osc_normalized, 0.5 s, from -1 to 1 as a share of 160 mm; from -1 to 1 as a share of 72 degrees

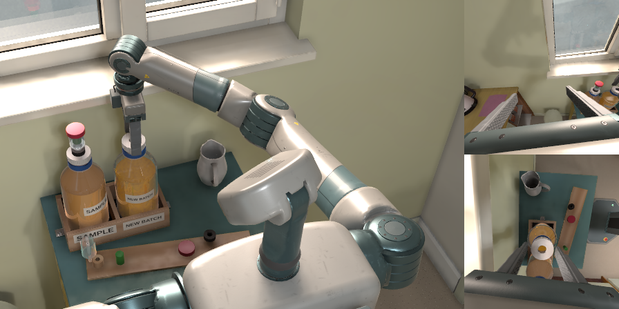R 710 76 282, 0 0 -100, -100 9 0, 71. L 479 518 625, 79 15 -59, 15 -99 -5, 128. Base. Camera -583 375 1598, 64 -28 -72, -36 -93 5

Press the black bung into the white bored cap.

[-0.264, -0.271, 0.149, 0.088, -0.119, 0.386, 0.02, -0.003, -0.002, 0.002, 0.000, 0.000, 0.000, -1.00, 0.000, 0.000, 0.000]
